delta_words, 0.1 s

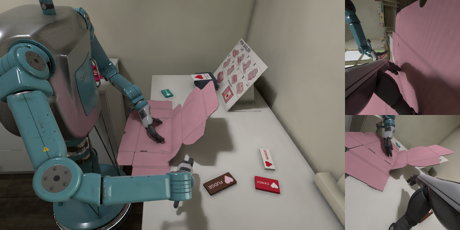R 49 664 445, 4 99 10, 30 -11 95, 96, tips 15 -34 109, 21 127 110, 4 127 111. L -43 685 754, 71 70 1, -6 4 100, 96, tips 12 18 119, 21 -113 120, 4 -112 122. Base. Camera 1446, 1 61 79, 100 -2 0

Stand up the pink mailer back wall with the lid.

R left 44 up 19 away 21 tipaway 4 cw 2 tipright 1t500510508i500487510m500488510 L left 4 up 16 away 2 cw 2 tipleft 1 close 2t504489505i500514505m500511503
